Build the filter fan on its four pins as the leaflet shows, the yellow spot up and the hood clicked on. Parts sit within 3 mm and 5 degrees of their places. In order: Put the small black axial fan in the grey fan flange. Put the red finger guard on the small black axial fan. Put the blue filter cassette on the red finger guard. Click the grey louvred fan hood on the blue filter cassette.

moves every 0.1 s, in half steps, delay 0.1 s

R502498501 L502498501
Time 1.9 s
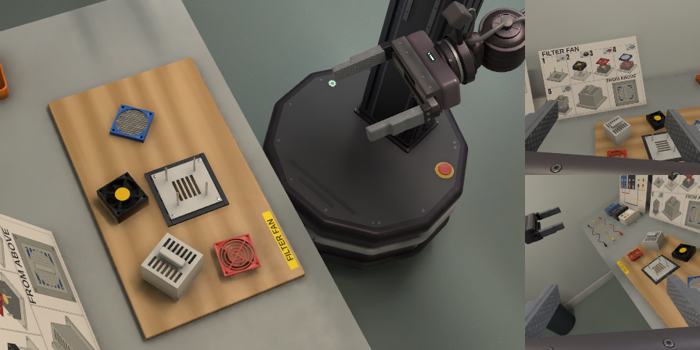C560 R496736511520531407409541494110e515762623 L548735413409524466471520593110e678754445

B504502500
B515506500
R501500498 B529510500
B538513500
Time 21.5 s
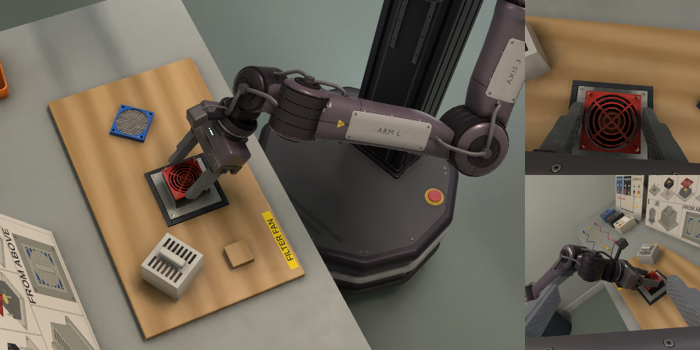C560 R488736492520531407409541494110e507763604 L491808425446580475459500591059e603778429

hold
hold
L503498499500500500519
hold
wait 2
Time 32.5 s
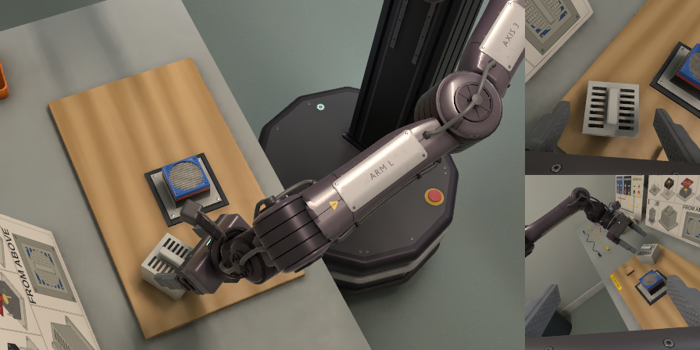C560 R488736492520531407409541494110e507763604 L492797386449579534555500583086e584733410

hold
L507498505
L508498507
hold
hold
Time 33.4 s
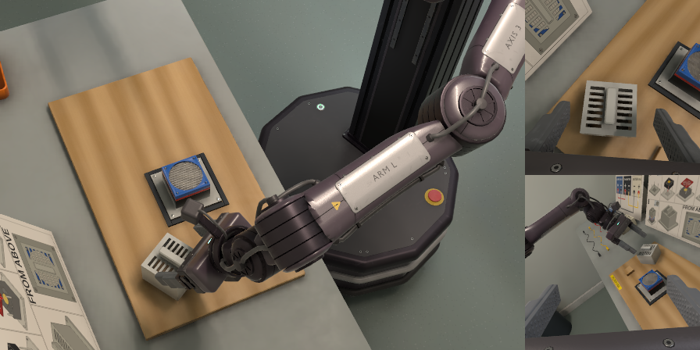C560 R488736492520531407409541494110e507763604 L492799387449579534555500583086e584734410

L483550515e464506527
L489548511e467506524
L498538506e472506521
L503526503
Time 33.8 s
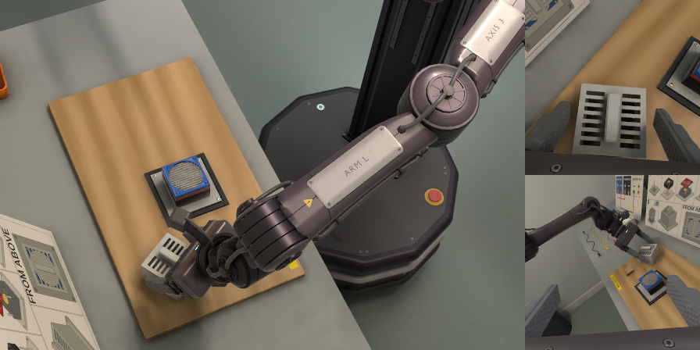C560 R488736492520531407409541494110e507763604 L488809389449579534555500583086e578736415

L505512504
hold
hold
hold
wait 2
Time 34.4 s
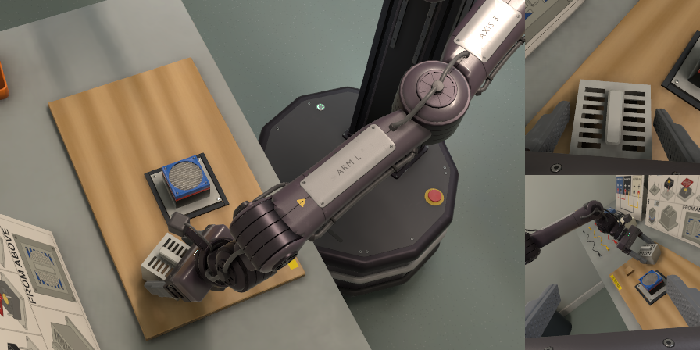C560 R488736492520531407409541494110e507763604 L488811389449579534555500583086e577736416

L507496503
hold
hold
hold
L506498502500500500474
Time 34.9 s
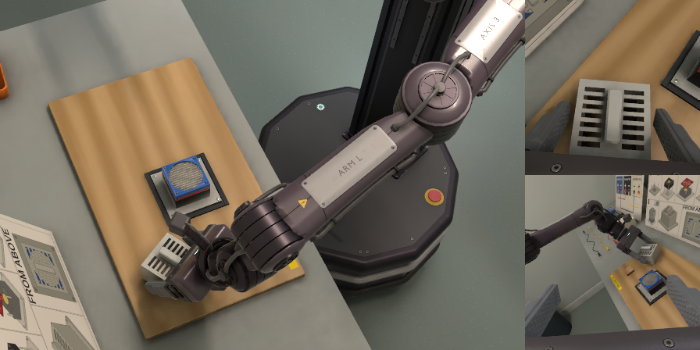C560 R488736492520531407409541494110e507763604 L488811389449579534555500583086e577736415

hold
hold
hold
hold
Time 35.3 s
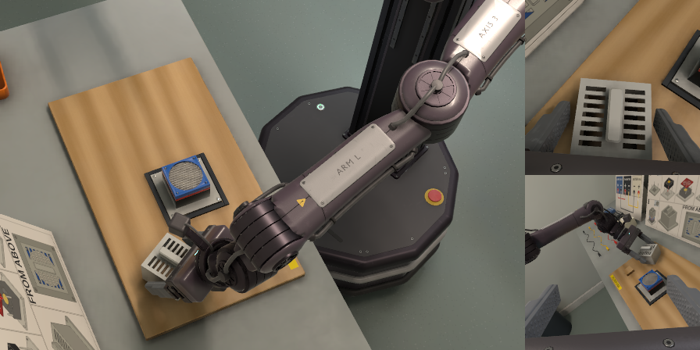C560 R488736492520531407409541494110e507763604 L488811389449579534555500583086e577736416

hold
hold
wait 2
L505498504499500502490
hold
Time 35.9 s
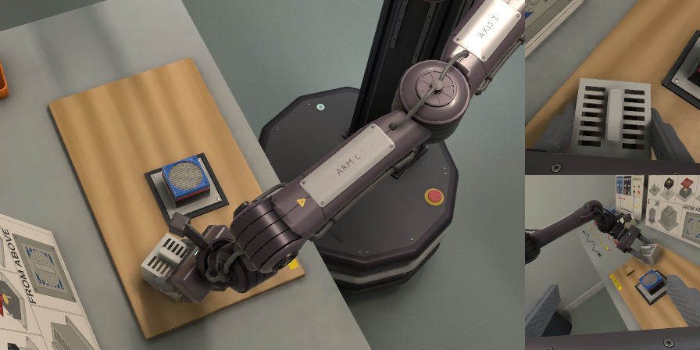C560 R488736492520531407409541494110e507763604 L488811389449579534555500583067e577736416

hold
hold
hold
hold
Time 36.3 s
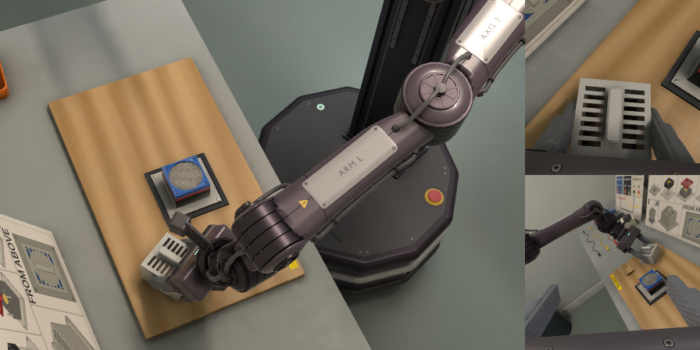C560 R488736492520531407409541494110e507763604 L488811389448579534555500583067e577736415

hold
L506474507500492500500e539506472
L507448509500486500500e572506453
L508432512500480500500
L510436523502474501500
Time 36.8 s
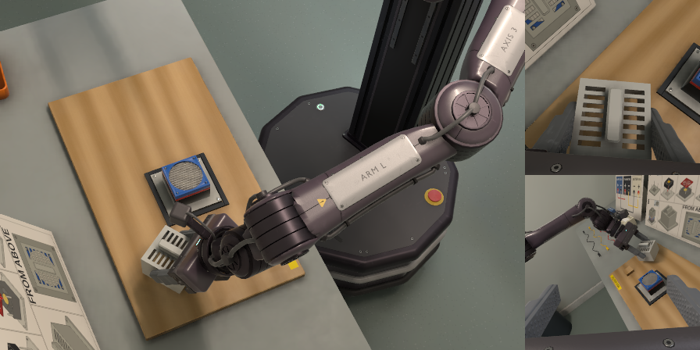C560 R488736492520531407409541494110e507763604 L488804390447579530549500587067e586737410

L509440532501468503500
L511448543499466502500
L515456553500464500500
L519468561500462500500
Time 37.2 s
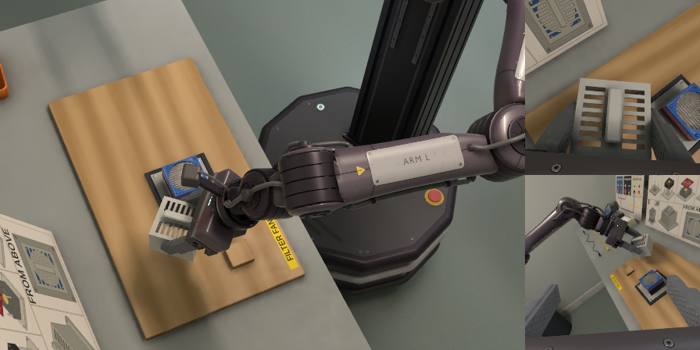C560 R488736492520531407409541494110e507763604 L491792397440579515525501597067e603741404

L521480566502464501500
L522490569502464501500
L523500567500464500500
L523508567500462500500
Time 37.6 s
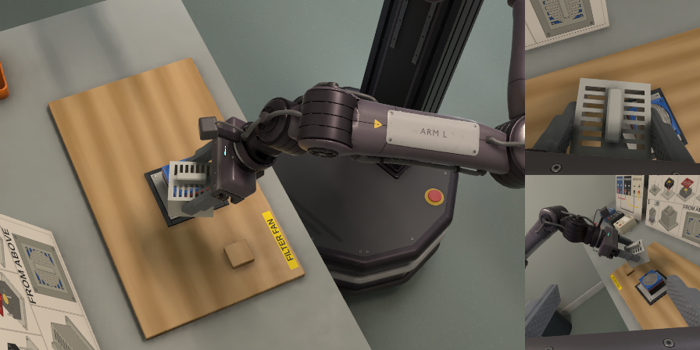C560 R488736492520531407409541494110e507763604 L495788412438579498497500600067e611746404

L522514565500462500500
L523520563500464500500
L521524556500468500500
L517524539500474500500
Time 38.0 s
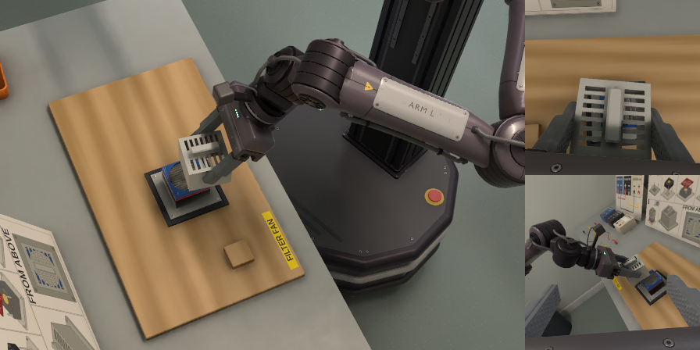C560 R488736492520531407409541494110e507763604 L500793427442578479466501594067e606752407

L511518522500482500500
L507508509500490500500
hold
hold
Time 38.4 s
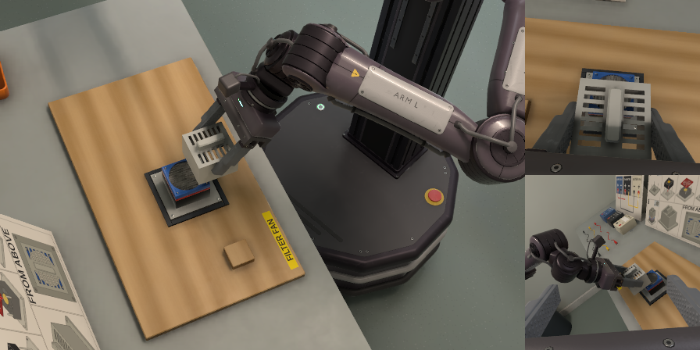C560 R488736492520531407409541494110e507762604 L501796430444579474458501591067e603754409

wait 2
L501500498
L499500497
L501500498
hold
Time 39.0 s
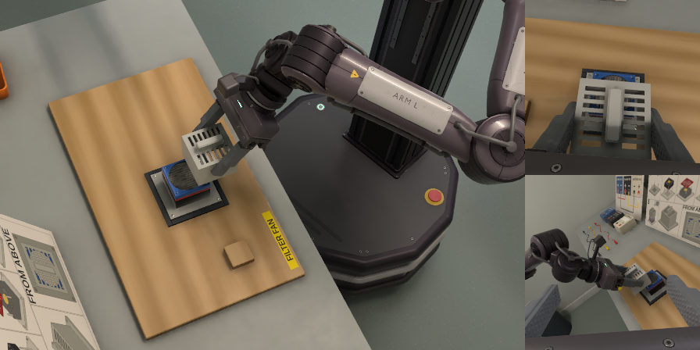C560 R488736492520531407409541494110e507763604 L501796430444579474458501591067e603754409

hold
L486500492
L472502485
L466504482
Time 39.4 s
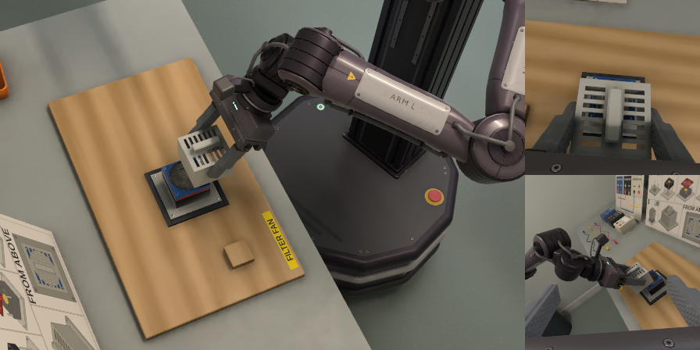C560 R488736492520531407409541494110e507763604 L498796428444579474458501591067e603753409

L469506486
L478506489
L490506494
L496506499
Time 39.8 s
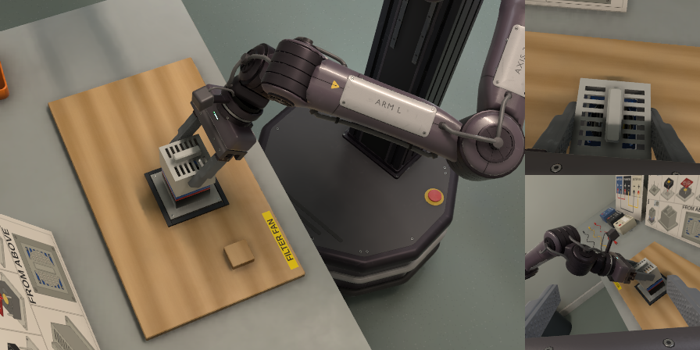C560 R488736492520531407409541494110e507763604 L492798425444579474458501591067e599753410

L502506501
L504508500
L504510500
L502520501
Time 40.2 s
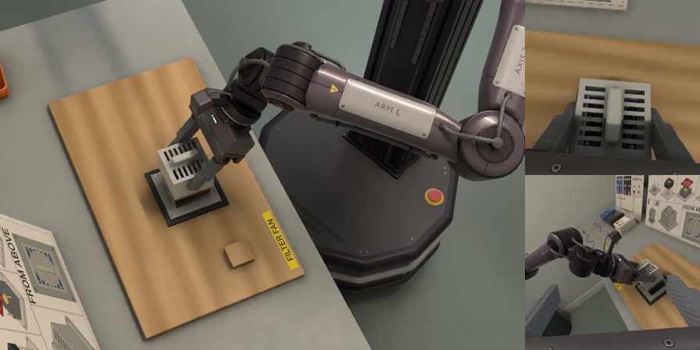C560 R488736492520531407409541494110e507763604 L492801425444579474458501591067e599754410

L502530501
L504534500
L504530500
L502520501
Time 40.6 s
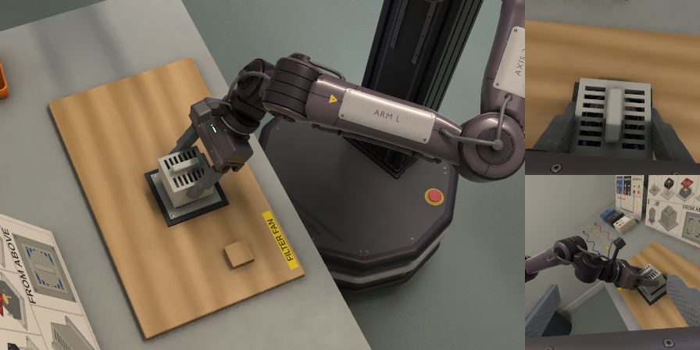C560 R488736492520531407409541494110e507763604 L492807425444579474458501591067e601755410

L502510501
hold
hold
L503506499
L503512499
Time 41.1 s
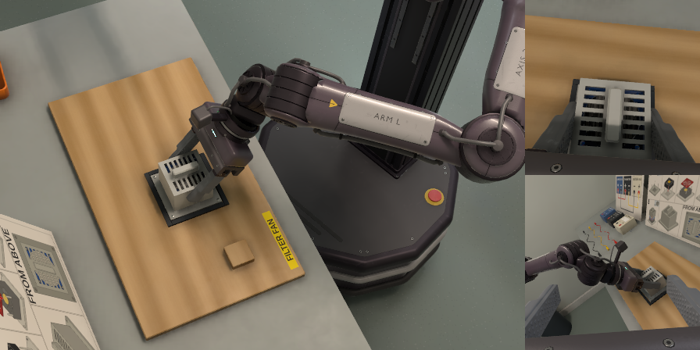C560 R488736492520531407409541494110e507763604 L492809425444578474458501591067e601756411

L504518500
L504524501
L502526501
hold
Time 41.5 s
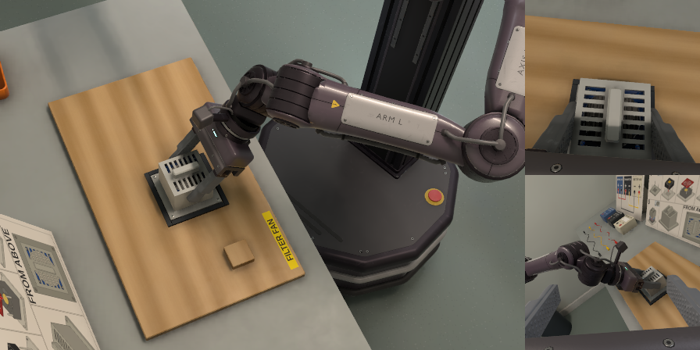C560 R488736492520530407409541494110e507762604 L492809425443578473458500591067e602756411

hold
L504528500
L504530500
L504532500
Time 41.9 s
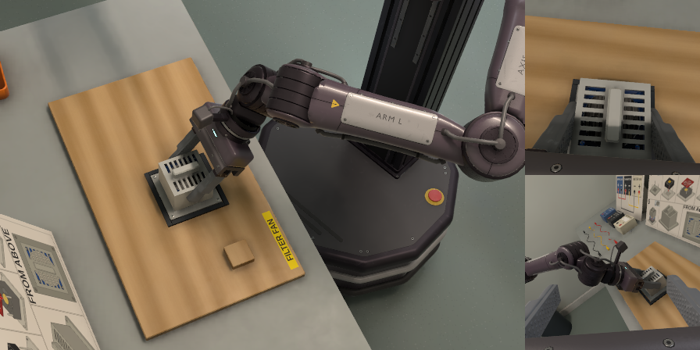C560 R488736492520531407409541494110e507762604 L492809425443578473458500591067e602756411

L502530501
L504524501
L504518501
L504516501
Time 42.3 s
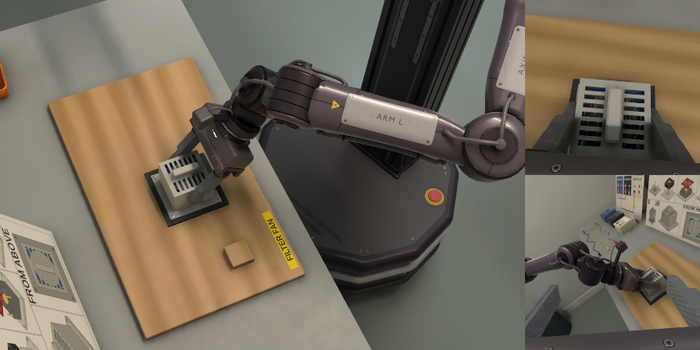C560 R488736492520531407409541494110e507762604 L492809425443578474458500591067e602756411

hold
hold
L502512501
L502506501
L502502501
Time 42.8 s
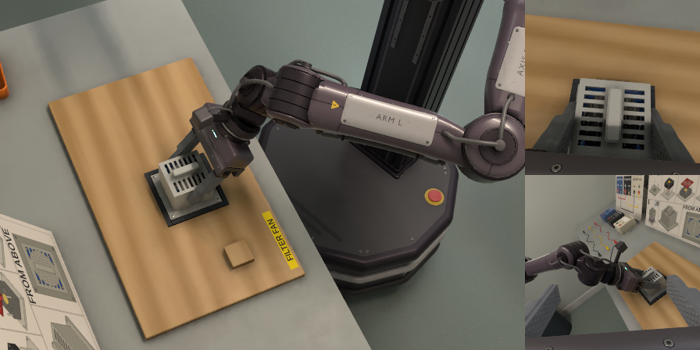C560 R488736492520531407409541494110e507762604 L492809425443578474458500591067e602756411

L502500501
hold
hold
L502500501501502498519
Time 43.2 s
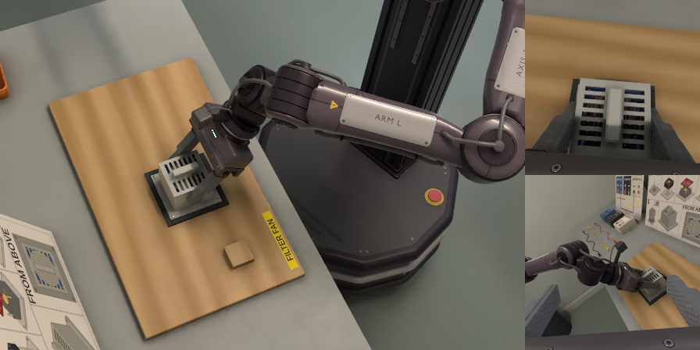C560 R488736492520531407409541494110e507763604 L492809425444578474458500591067e602756411

hold
hold
hold
hold
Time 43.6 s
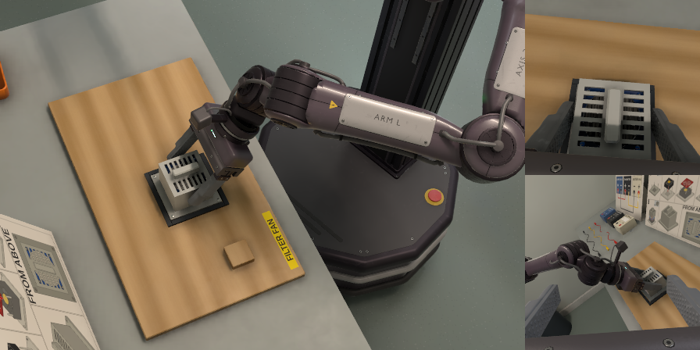C560 R488736492520531407409541494110e507763604 L492810425444579474458500591086e601756411

hold
hold
hold
L511468504
L522434509
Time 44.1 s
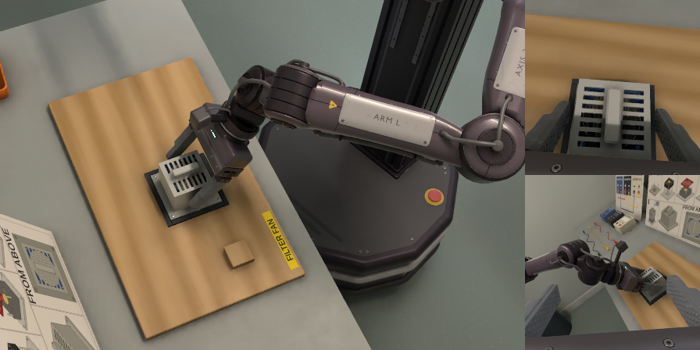C560 R488736492520531407409541494110e507763604 L492809425444579475459500591086e601756411

L533416513
L540412518e489472489
L538426517e488452482
L532444513e490442481
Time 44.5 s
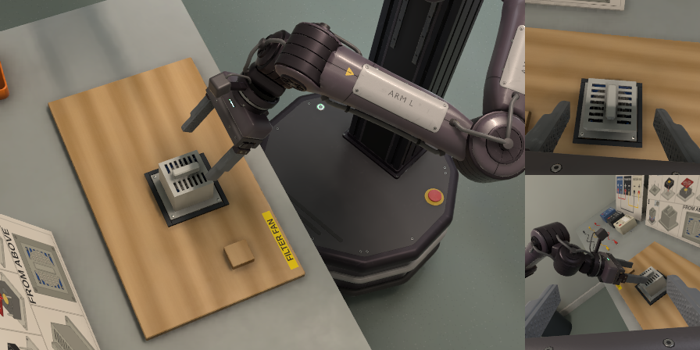C560 R488736492520531407409541494110e507763604 L499791429444578475459500591086e601752409

L519470507e494460489
hold
hold
hold
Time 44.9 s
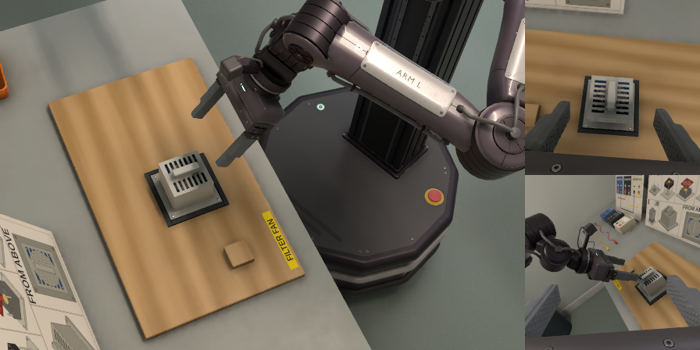C560 R488736492520531407409541494110e507762604 L502786430444579474459500591086e600744406

hold
L504498500
hold
hold
hold
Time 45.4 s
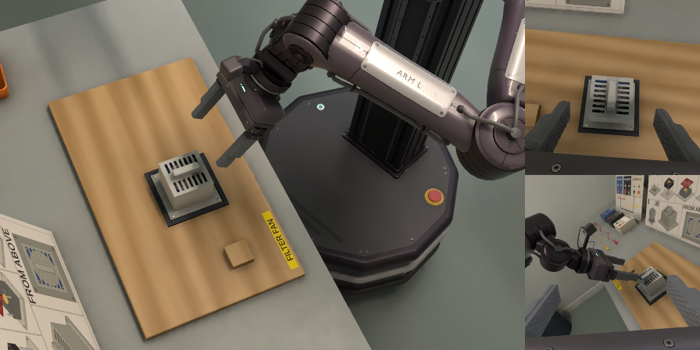C560 R488736492520531407409541494110e507762604 L502786430444579474459500591086e600744406

hold
hold
hold
hold
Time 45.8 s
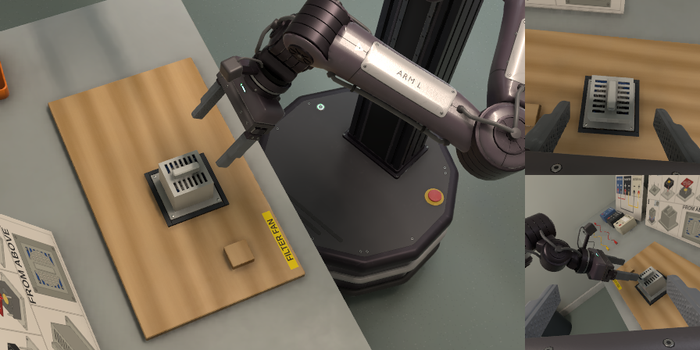C560 R488736492520531407409541494110e507762604 L502786430444579474459500591086e600744406

hold
hold
